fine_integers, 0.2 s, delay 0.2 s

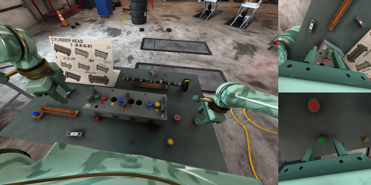R 364 -282 59, 0 0 -100, 100 0 0, 56. L 304 341 216, 0 0 -100, 94 34 0, 50. Base. Camera 134 11 529, 59 9 -80, 15 -99 0
36435,-28179,5906,-22218,-22152,21,5576,30408,34066,21645,18020,25721,-11,4975,0,0,0

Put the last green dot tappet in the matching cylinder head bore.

35824,-28151,3507,-22237,-22144,2,5576,30400,34062,21630,18034,25723,10,4975,-7,5,-4
